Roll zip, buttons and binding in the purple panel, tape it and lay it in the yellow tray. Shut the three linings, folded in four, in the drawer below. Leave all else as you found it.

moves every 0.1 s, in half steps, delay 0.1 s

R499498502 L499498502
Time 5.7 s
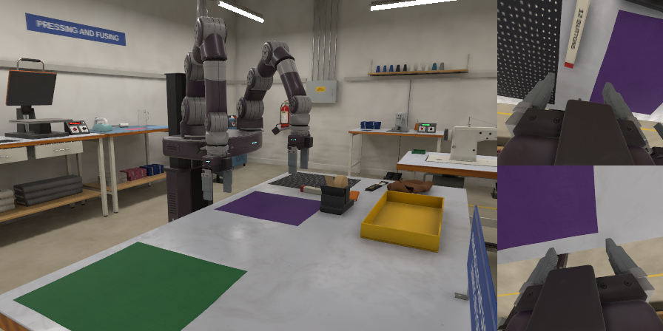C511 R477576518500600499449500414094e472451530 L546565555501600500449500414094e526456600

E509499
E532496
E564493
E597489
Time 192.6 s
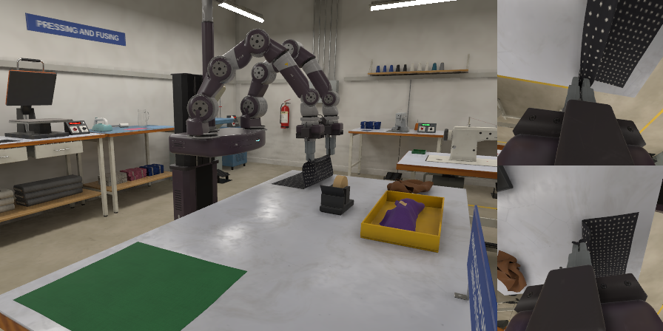C511 R558557575505600497415505553002e508450580 L588559619504600497415505552008e547449642

R438536540497502499500 L442534540499504498500
R443546537499502498500 L447544537
R448548535499502498500e510510522 L453546534499502498500
R451544531499502498500e512512523 L456544533
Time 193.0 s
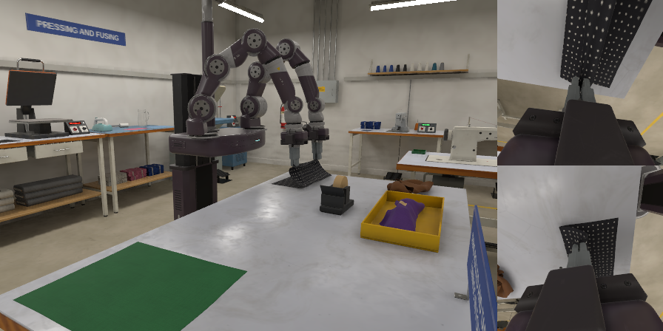C511 R545565584506600496416507554002e505449585 L576567628505600496416507554008e543447645

R454544529e513516520 L459542529501502497500
R459544524499502498500 L464540526501502497500
R464542522 L468538521499502498500
R471538518 L474536519499502498500
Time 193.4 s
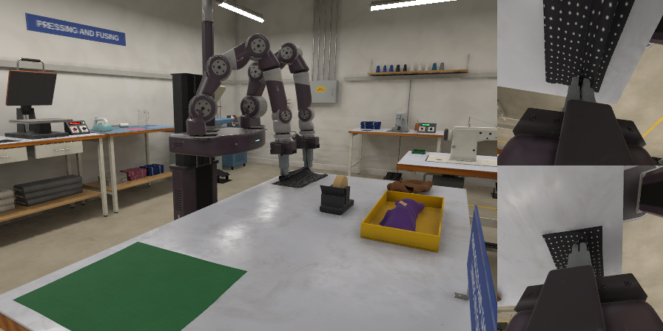C511 R536575590507600495417509555002e508453590 L568577634507600496417508555008e545451645

R481522510 L483522511
hold
R497500499
hold
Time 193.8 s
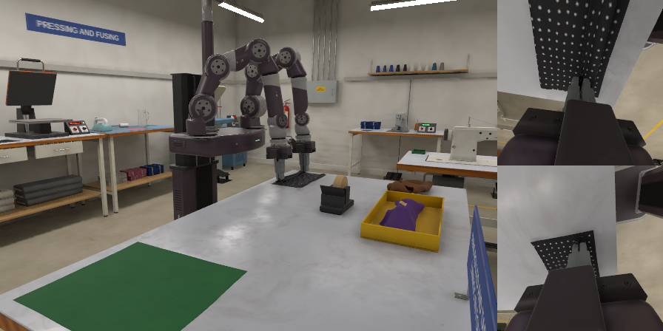C511 R533580593507600495417508555002e508456592 L565581636507600495417509555008e544456646

L498498501
R497498499
R503480496499498498500 L496482502500498500500
R510452493499494498500 L495452503500494500500
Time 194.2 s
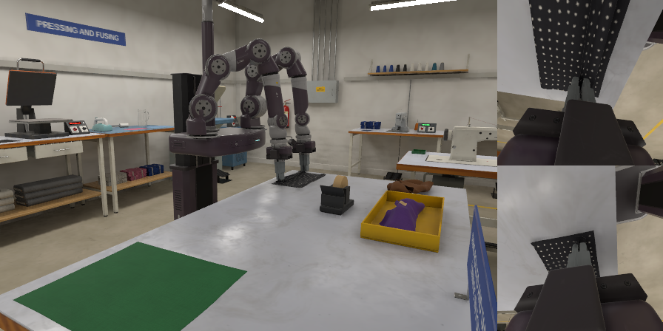C511 R533579592507600495417508555002e509456592 L565580636507600495417509555008e544456646

R525432482501494502500 L507432492500494500500
R543426470502498504500 L532426476502498504500
R561428461502500504500 L557430463503500505500
R573436454502500504500 L573436454503500505500
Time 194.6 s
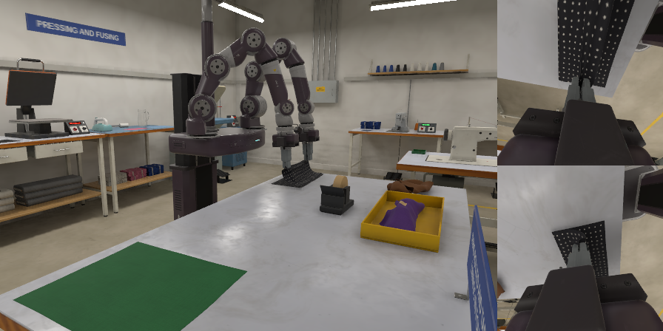C511 R541565588507600496416508553002e504448588 L570566632506600496415508553008e540446648

R577452449503500505500e505500484 L577452449502500504500e535490477
R581474448e534522470 L581472448502500504500e529492482
R581498448502498504500e525516484 L579498449502500504500e555532466
R575522453502498504500e557550472 L576520450502500504500e534520479
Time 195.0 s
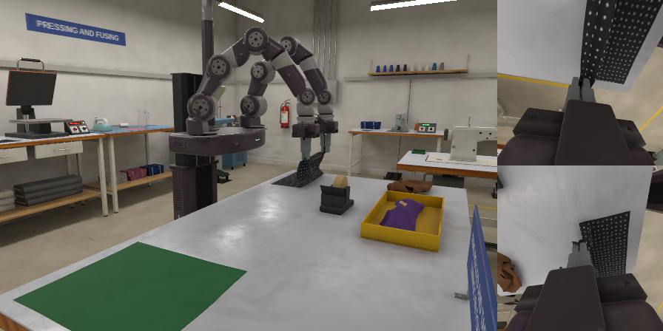C511 R558557577503600498415503553002e507448581 L587557621503600498415504553008e545445645

R566538458502500504500 L567538455501500502500
R554550464 L555552464502500504500
R530544479500500500500 L532544479
R499526498 L499526498
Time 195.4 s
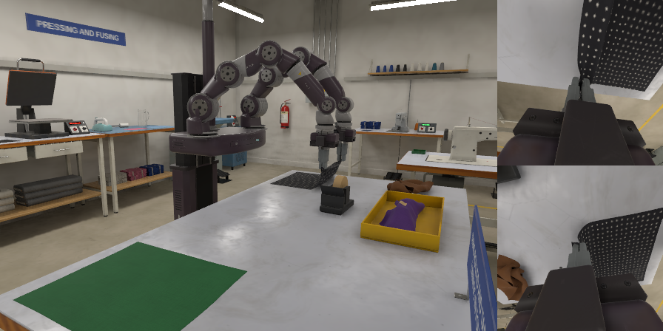C511 R572565568500600500415500553001e519460576 L601566613499600500415500553008e557457637

R471504518 L471504518
R453486530 L451484531
R444478535498500496500 L442478536501500497500
R441480534 L442482536
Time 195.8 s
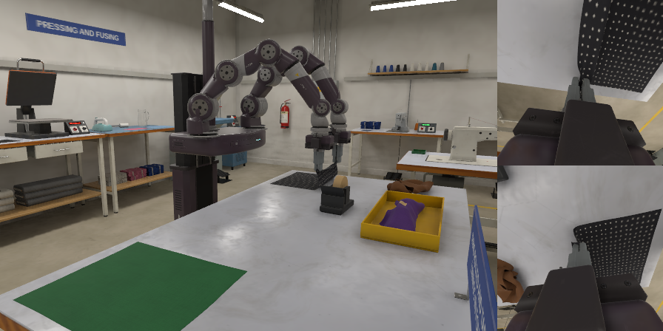C511 R566566572501600500415501553001e518459577 L594566617501600499415502553008e556455638

R441488534499500498500 L442488536500500500500
R442498536499500498500 L442498536499500498500
R442508536498500496500 L440508537498500496500
R442516536498500496500 L443516537498500496500
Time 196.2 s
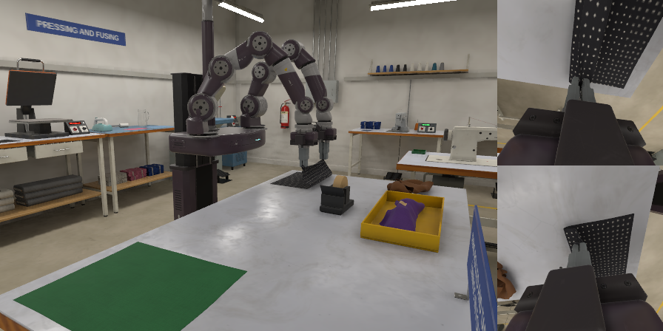C511 R553564580503600498415504553001e510452582 L582565625503600498415504553008e548448643

R445524532497500499500 L446524536
R450530529497500499500 L451530531499500498500
R455534526499500498500 L457534525
R460536524 L460534524499500498500
